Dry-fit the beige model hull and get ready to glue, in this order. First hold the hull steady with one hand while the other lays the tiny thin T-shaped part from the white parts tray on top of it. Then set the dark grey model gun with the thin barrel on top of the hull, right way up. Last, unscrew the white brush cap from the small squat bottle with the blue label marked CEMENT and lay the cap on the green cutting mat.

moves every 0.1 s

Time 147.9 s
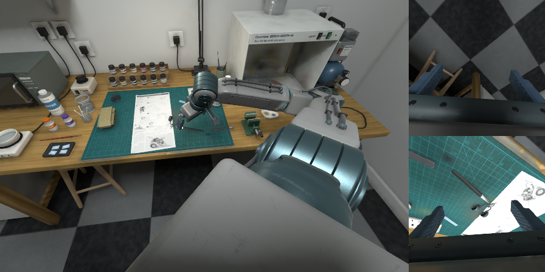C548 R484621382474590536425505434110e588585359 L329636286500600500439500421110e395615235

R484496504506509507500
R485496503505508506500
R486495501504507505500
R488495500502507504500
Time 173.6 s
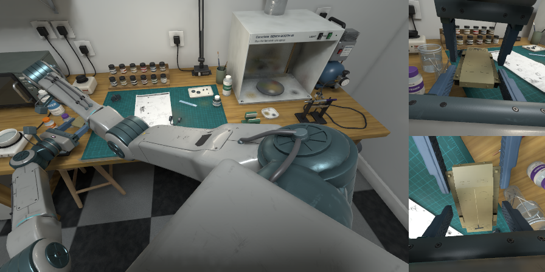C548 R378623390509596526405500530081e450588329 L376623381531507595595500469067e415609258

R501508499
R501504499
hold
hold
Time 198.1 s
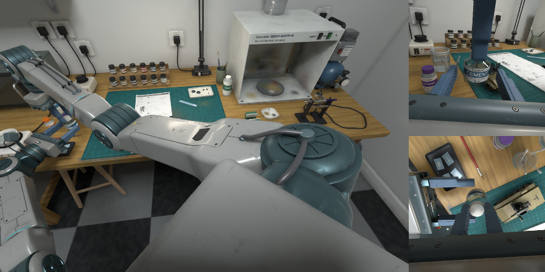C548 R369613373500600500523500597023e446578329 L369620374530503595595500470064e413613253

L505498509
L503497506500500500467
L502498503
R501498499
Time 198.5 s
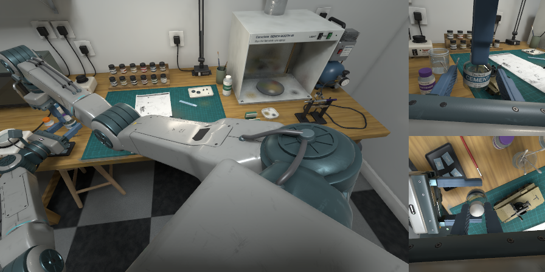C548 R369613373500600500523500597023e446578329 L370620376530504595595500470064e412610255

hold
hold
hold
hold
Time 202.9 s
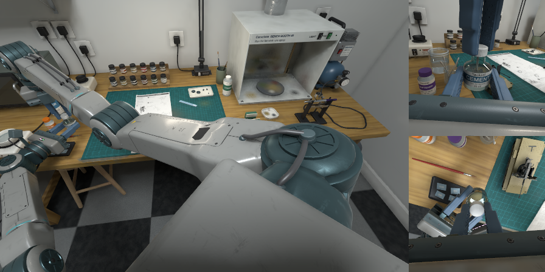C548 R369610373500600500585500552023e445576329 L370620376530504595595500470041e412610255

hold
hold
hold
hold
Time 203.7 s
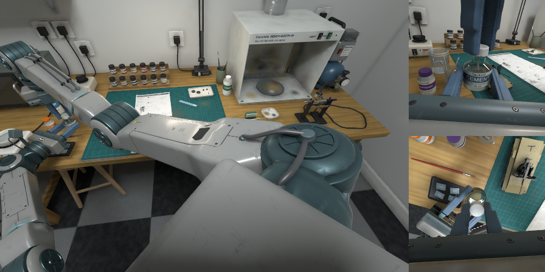C548 R369610374500600500585500552023e446577329 L370620376530504595595500470041e412610255

hold
hold
R501496499
R501493499
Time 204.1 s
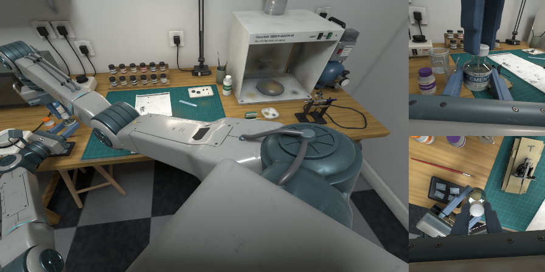C548 R369610374500600500585500552023e446577329 L370620376530504595595500470041e412610255

R501488498
R502485498
R501482498
R501482499
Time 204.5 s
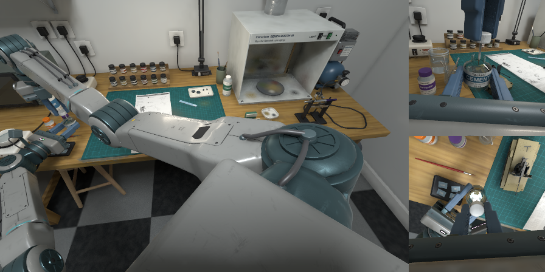C548 R369605374500600500585500552023e445575329 L370620376530504595595500470041e412610255

R501484499
R501488500
R502493503502500501500
R503497508506500504500
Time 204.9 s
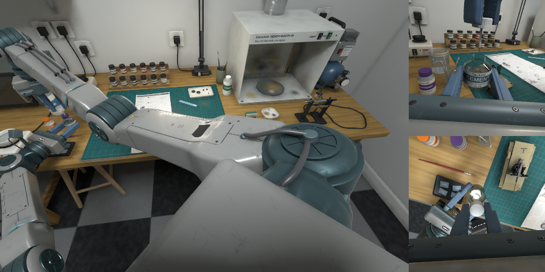C548 R369601374499600501585500552023e445572330 L370620376530504595595500470041e412610255

R505500518513499508500
R507502528519499512500
R513502535526500516500
R520502536530500518500
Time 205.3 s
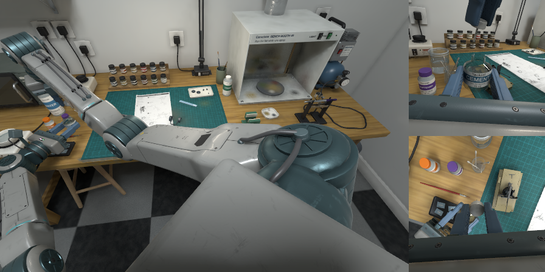C548 R372602385483595525585501553023e449587328 L370620376530504595595500470041e412610255

R531503530531500519500
R539503522531500519500
R546506513528500517500
R549510505526500515500
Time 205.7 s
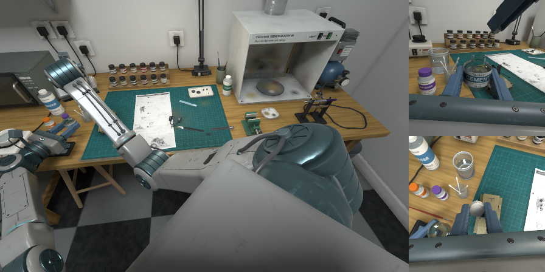C548 R386604393463574556585501553023e462614320 L370620376531504595595500469041e412610255

R549516500523500513500
R546524498520500512504
R539532500517500510500
R532539503515500509500
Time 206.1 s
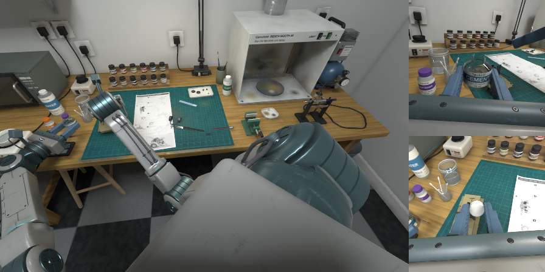C548 R401614393454552572584501554024e482635309 L370620376530504595595500469041e412610255

R523544507513500507500
R516546509511500506500
R510542509508500505500
R506536507505500503500
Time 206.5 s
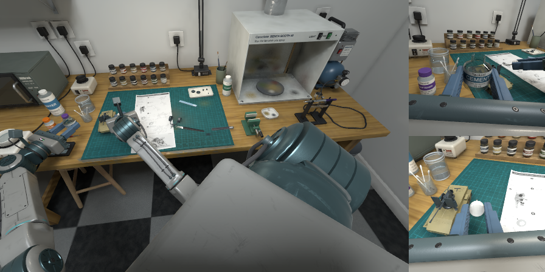C548 R407630397451539578584500554024e498644303 L370620376530504595595500470041e412610255

R503528504503500502500
R502521501
R501515499
R500510499
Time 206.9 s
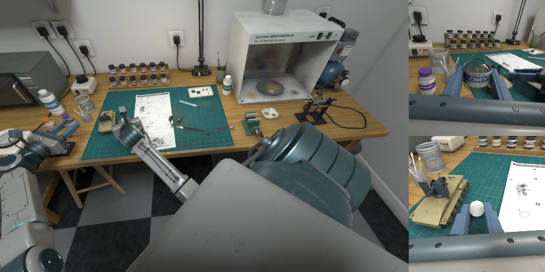C548 R407638397450537578584500554024e503646302 L370620376530504595595500470041e412610255

R500505499
R500502499
hold
hold
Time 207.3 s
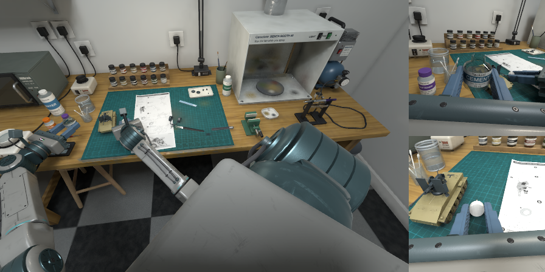C548 R407639397450537579585500553024e503646302 L370620376530504595595500470041e412610255

R501499499499500500511
hold
hold
hold
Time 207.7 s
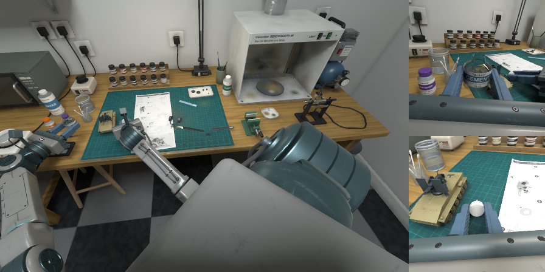C548 R407639397450537578584500554025e503646302 L370620376530504595595500470041e412610255

hold
hold
R500496499
R500494499
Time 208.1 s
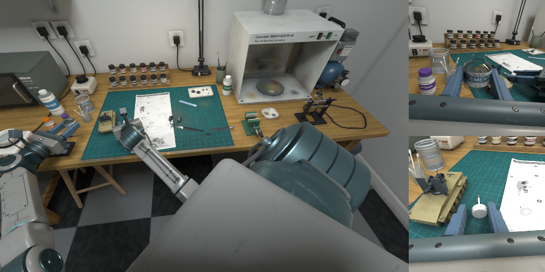C548 R407639397450538578585500553035e503646302 L370620376530504595595500470041e412610255

R500490499
R500484499
R500479499
R500475498499500499500
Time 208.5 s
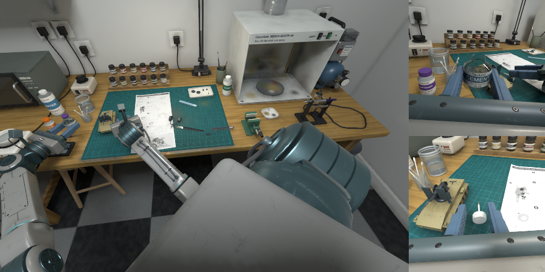C548 R407634397450538578585500553035e502646303 L370620376530504595595500470041e412610255

R498471497495500498500
R495468494490501496500
R491464492484501494500
R486462488478502491500
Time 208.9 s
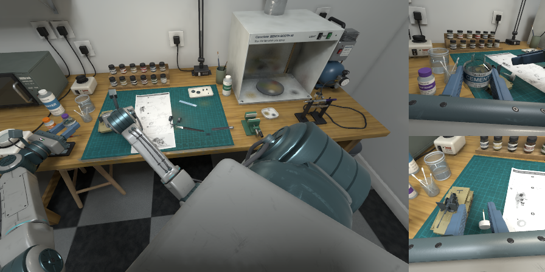C548 R405623396454551572585503552035e494642307 L370620376530504595595500470041e412610255

R480460485474502489503
R474462482472503487500
R469466481471503486500
R464470479471504485500
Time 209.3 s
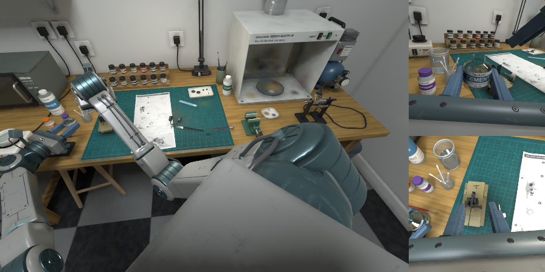C548 R395610390466579551588507547038e473625317 L370620376530504595595500470041e412610255

R460477476471504485500
R457485474471504484500
R456493472472503484500
R458500472474503484500
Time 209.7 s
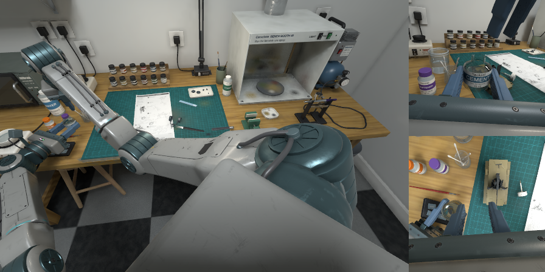C548 R379606381487597521591504541038e454600325 L370620376530504595595500470041e412610255

R464506474478503486503
R472511478483503490500
R483513485489502494500
R492513492494501497500
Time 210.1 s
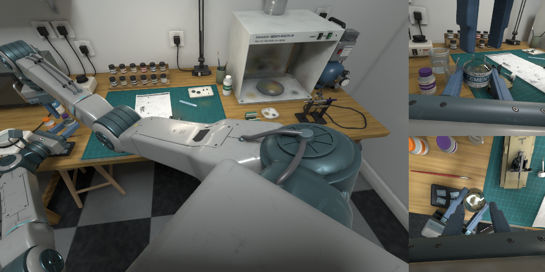C548 R370610374500600501592500538041e446579329 L370620376530504595595500470041e413610255

R498511497
R500507499
R501504499500500501473
hold
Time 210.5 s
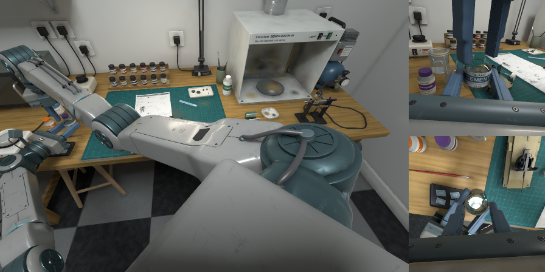C548 R369613373500600500592500538041e446578329 L370620376530504595595500470041e412610255

hold
hold
hold
hold
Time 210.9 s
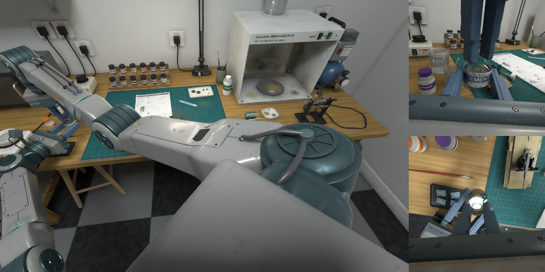C548 R369613373500600500592500538019e446578329 L370620376531504595595500469041e412610255

hold
R502499499500500500490
hold
hold
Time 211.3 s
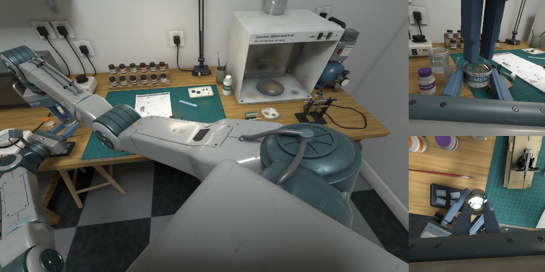C548 R369613373500600500592500538019e446578329 L370620376531504595595500469041e412610255

L501497498500500500523
hold
hold
hold
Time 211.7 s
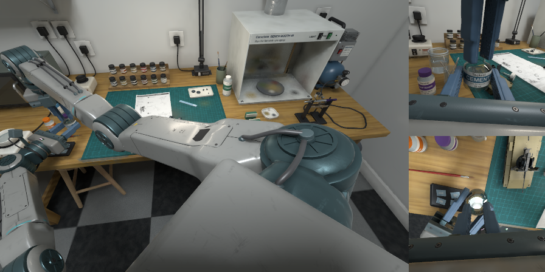C548 R369613373500600499592501538019e446578329 L370620376531504595595500469044e413610255

hold
hold
L500499496
R501497499 L499498492
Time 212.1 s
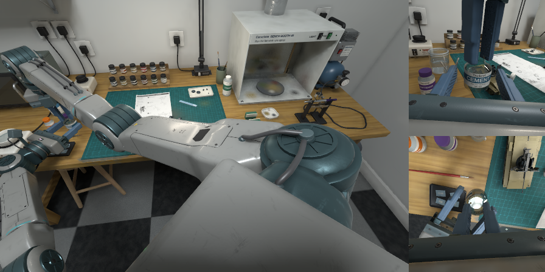C548 R369613373500600500592500538019e446579329 L370619376531504595595500469064e412611254

R502496502 L497497485
R505495507500502500500 L494495476
R511492517500504500500 L491493469
R517488529500507500500 L490493466
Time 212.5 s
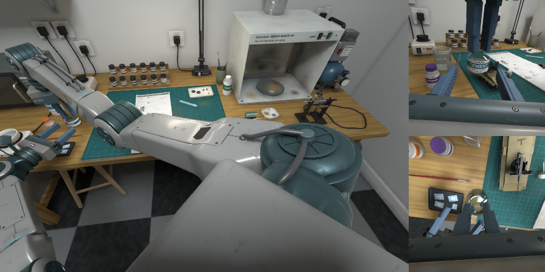C548 R371612378500600500594500535019e447577331 L367618367530504595595500470064e414616250

R523485539500508500500 L491494469
R528485545500509500500 L495495477
R532486547501509500500 L497496485
R535488548501509500500
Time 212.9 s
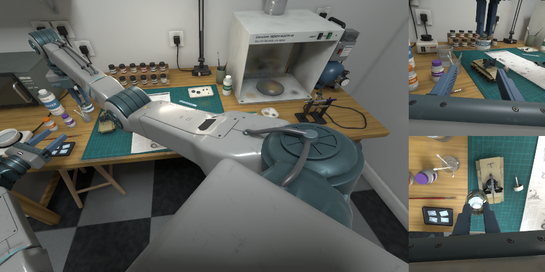C548 R381607394500600500597500525019e451573340 L365617360530504595595500470064e414621244

R538490547501508500500
R540492546500507500500
R542494543500506500500
R543496542500506500500
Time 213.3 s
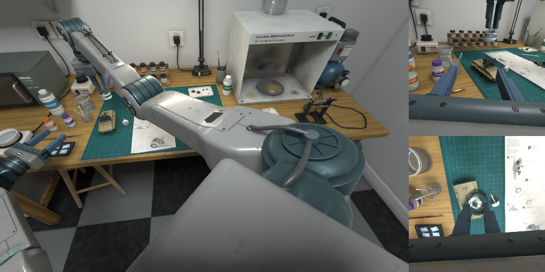C548 R395605411500600500599500516019e459570350 L365617359531504595595500469064e414621244

R544498540500505500500
R545499539500504500500
R547501537501503500500
R548502536501503500500
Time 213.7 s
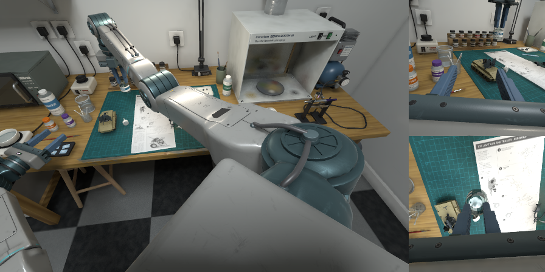C548 R411606426500600500599500511019e468571358 L365617359531504595595500469064e413621244

R549503535
R550503534500502500500
R551505532
R552505531
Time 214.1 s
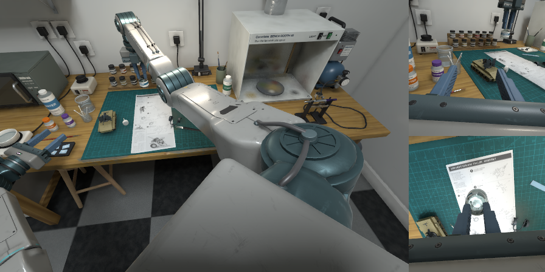C548 R428608439500600500600500509019e478573365 L365617359531504595595500469064e413621244

R553506530
R555506529
R556507526
R557508523
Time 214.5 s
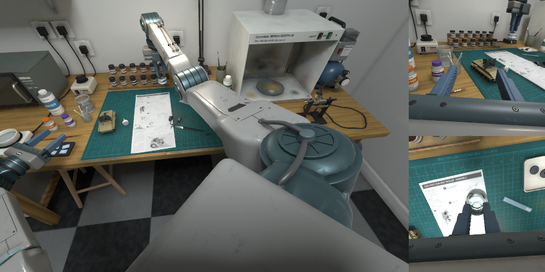C548 R445611449500600500600500509019e489574371 L365617359531504595595500469064e413621244

R557508520501498500500
R558508517
R558509513500497500500
R559510509500496499500
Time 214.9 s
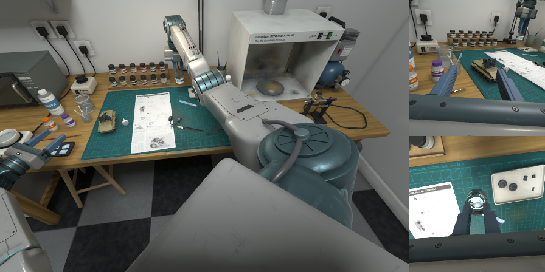C548 R468615456500600500599500512019e503579375 L365617359531504595595500469064e413621244

R559510503500495499500
R559510496500494500500
R557509488500493500500
R555509480500492500500
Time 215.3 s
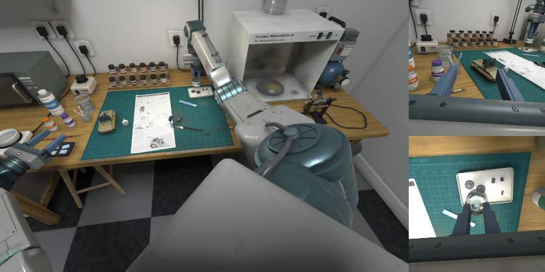C548 R489620455500600500598500520019e521588375 L365617359531504595595500469064e413621244

R551508471500492500500
R546507464500491500500
R541506459499491500500
R536506455499490500500
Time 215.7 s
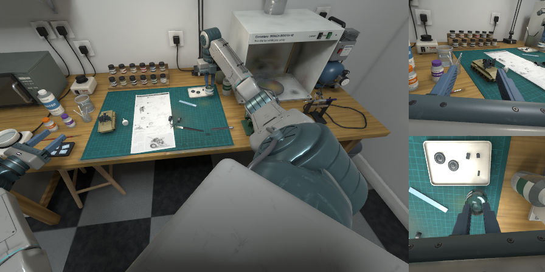C548 R506623443500600501595500530019e548596371 L365617359531504595595500469064e413621244

R530508458499491500500
R522510466499493500500
R513512477
R506514488
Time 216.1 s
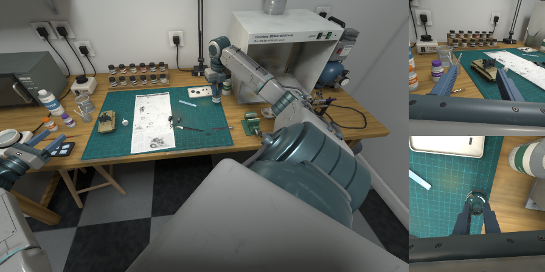C548 R513627433500600500593500538019e570593366 L364617359531504595595500469064e412621244

R502514495
R501511498 L500499499
R501507498500499500500
R501503498
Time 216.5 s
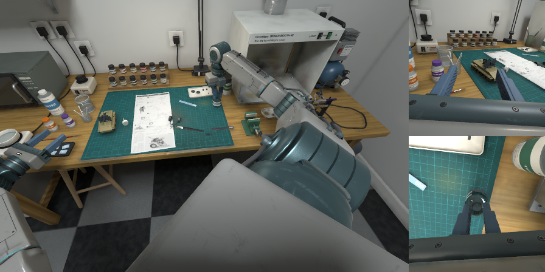C548 R513632432500600500592500538019e572593365 L364617359531504595595500469064e413621244

hold
hold
hold
hold
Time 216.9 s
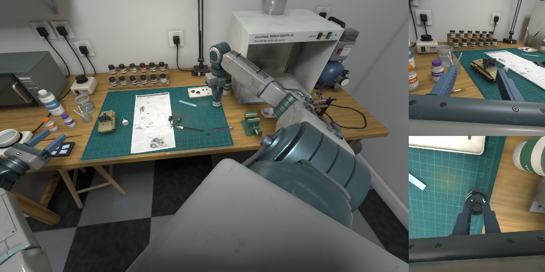C548 R513632432500600500592500538019e572594365 L364617359531504595595500469064e413621244

hold
hold
L499499499
hold
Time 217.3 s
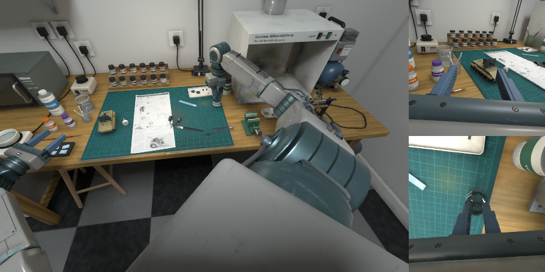C548 R513632432500600500592500538019e571594365 L364617359531504595595500469064e412621244

hold
hold
R500500499500500500526
hold
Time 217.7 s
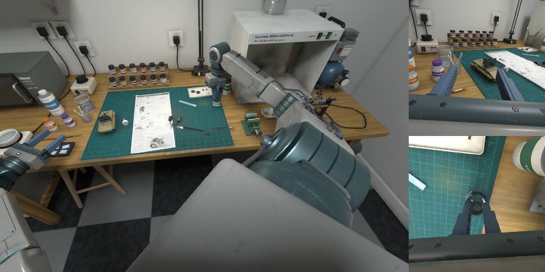C548 R513632432500600500592500538019e571594365 L364617359531504595595500469064e412621244

hold
hold
hold
hold
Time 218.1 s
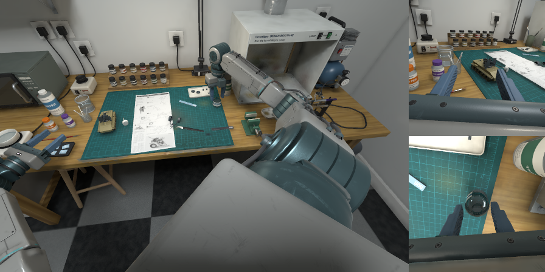C548 R513632432500600499592500538045e571594364 L364617359531504595595500469064e412621244

hold
R501494498
R500491498501500500503
R499485497
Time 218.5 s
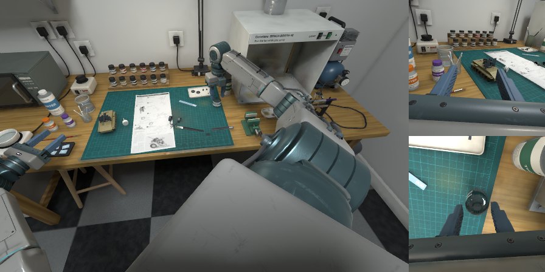C548 R513631432500600500592500538045e571594365 L364617359531504595595500469064e412621244

R496480494502500501515
R491474487504500501500
R485471479506500501515
R480470473508500501500
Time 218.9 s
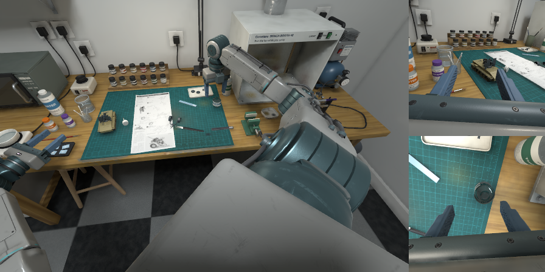C548 R509622427499600506592498538075e574590365 L364617359531504595595500469064e412621244

R477472471508500501505
R481477476507500501500
R486484483
R493491490502500500500
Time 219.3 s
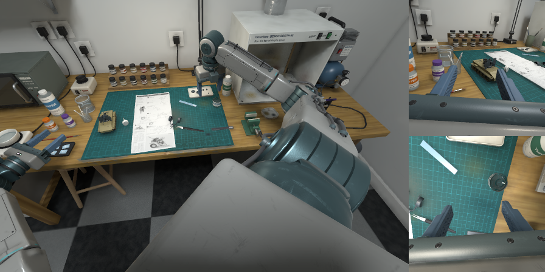C548 R503615420499599513592496538080e577587365 L364617359531504595595500469064e412621244

hold
R500498498
hold
hold
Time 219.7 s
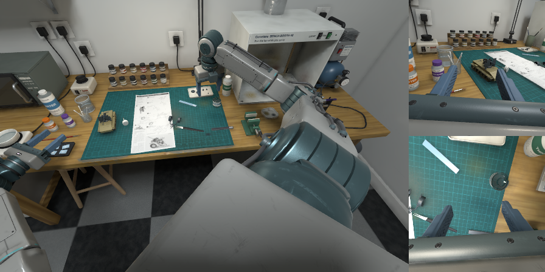C548 R502615419499599514592496538080e576588365 L364617359531504595595500469064e412621244

hold
hold
R500498498
hold
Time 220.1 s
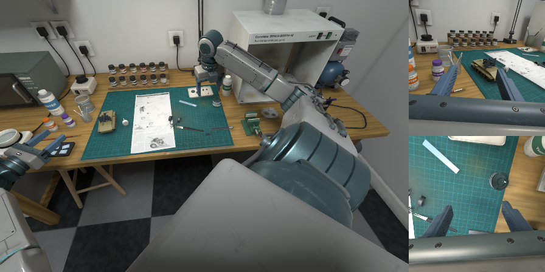C548 R502615419499599513592496538080e576588365 L364617359531504595595500469064e412621244

hold
R500498499
hold
hold
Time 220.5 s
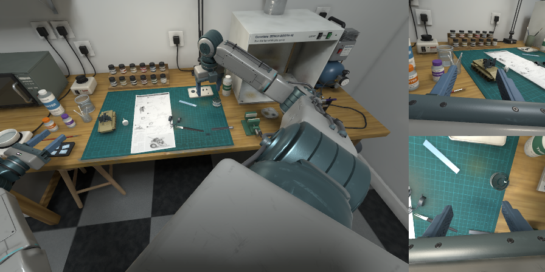C548 R502614419499599513592496538080e575588365 L364617359531504595595500469064e412621244

hold
hold
hold
hold
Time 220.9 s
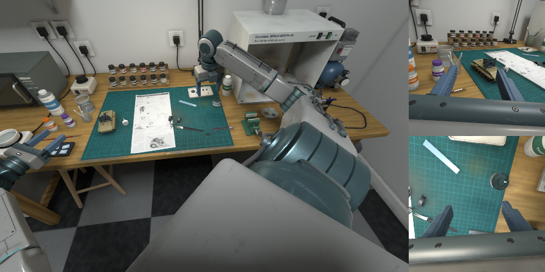C548 R502614419499599513592496538080e575588365 L364617359531504595595500469064e412621244

hold
hold
hold
hold
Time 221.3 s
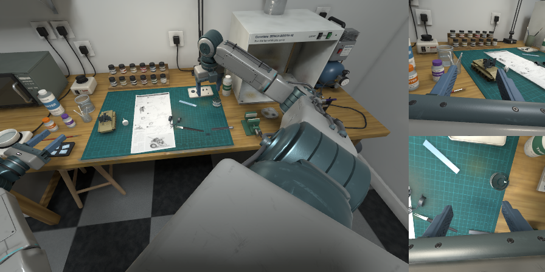C548 R502614419499599514592496538080e575588365 L364617359531504595595500469064e412621244

hold
hold
hold
hold
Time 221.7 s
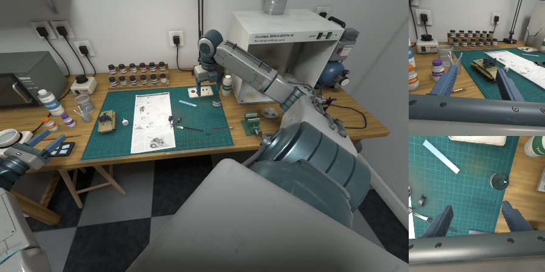C548 R502614419499599514592496538080e575588365 L364617359531504595595500469064e412621244

done
